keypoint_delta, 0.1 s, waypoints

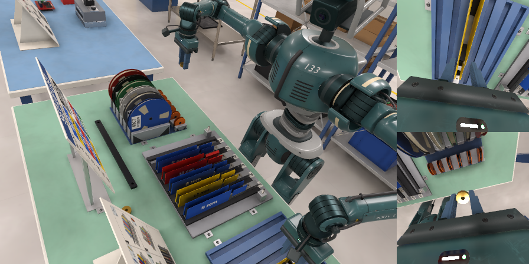R 21 567 1054, 0 100 0, -50 0 87, 29. L 341 686 329, -1 100 -1, -52 0 85, 35. Base. Camera 783, 10 66 75, 99 -14 0

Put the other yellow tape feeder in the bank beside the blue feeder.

R500500500485501525514501475 L499530500502500500502500500
